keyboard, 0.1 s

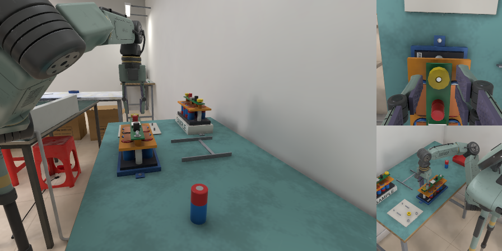R -188 143 663, 0 100 0, 95 0 32, 39. Camera 284, 1 29 96, 100 -2 0

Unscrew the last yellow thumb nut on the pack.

> d1 f5
